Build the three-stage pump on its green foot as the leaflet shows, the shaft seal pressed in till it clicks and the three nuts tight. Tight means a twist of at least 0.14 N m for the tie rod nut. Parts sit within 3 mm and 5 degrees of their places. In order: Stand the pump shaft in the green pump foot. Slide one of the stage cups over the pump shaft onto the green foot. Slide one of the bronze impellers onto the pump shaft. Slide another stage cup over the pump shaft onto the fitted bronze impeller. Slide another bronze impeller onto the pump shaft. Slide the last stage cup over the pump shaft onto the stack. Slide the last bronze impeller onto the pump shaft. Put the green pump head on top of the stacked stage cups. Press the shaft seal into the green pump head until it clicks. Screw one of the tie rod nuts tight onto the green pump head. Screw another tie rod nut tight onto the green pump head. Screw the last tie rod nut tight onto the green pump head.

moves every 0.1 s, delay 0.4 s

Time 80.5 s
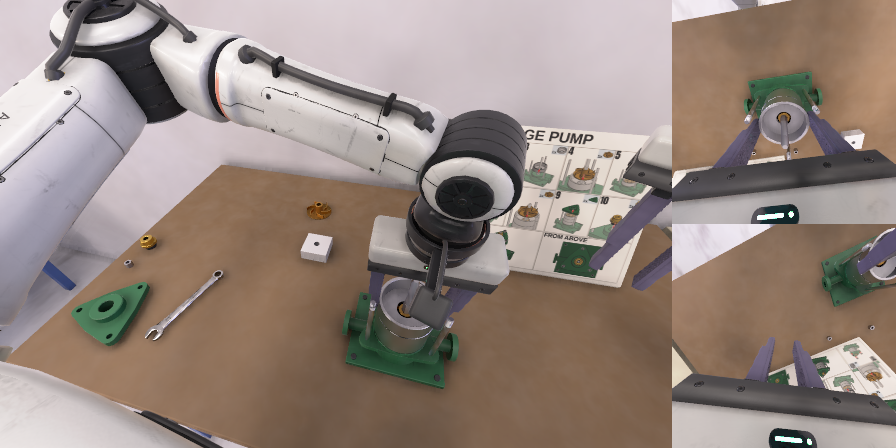C543 R593572303500600500430500571034e623522237 L528592302504598517403500524087e455514318 E521543

hold
hold
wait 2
L499492500
L500479500
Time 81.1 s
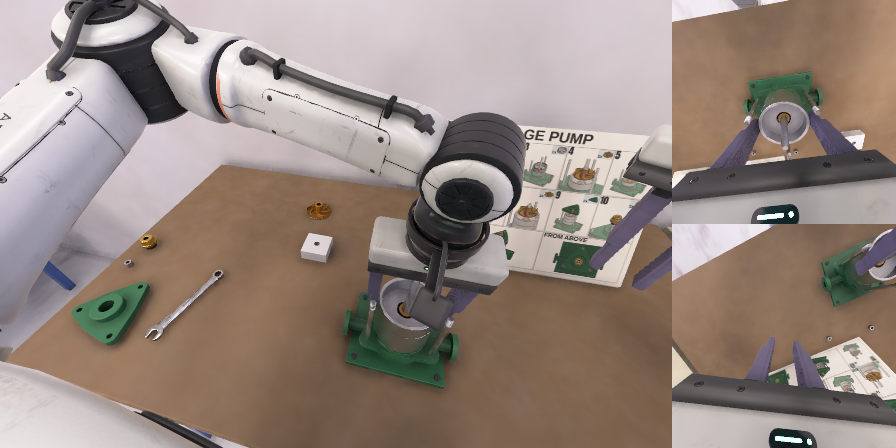C543 R593572304500600500430500571034e623522237 L528592302504598517403500524101e456514318 E521543

L500466501
L499458501
L495464511500500500494
L488481528
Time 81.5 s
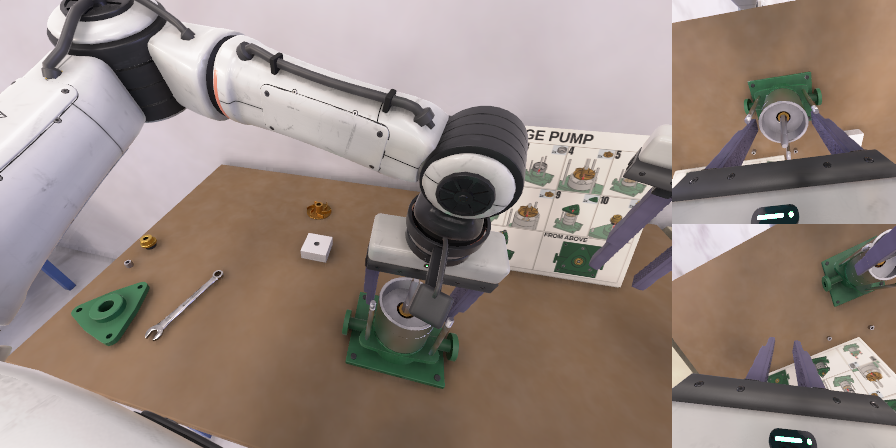C543 R593572303500600500430500571034e623522237 L528588302504598517403500524100e455512317 E521543

L482497541500500500489e473504504
L480507545501500500500e473508505
L481510545501500500494e475512505
L481513544501500500500e478513504
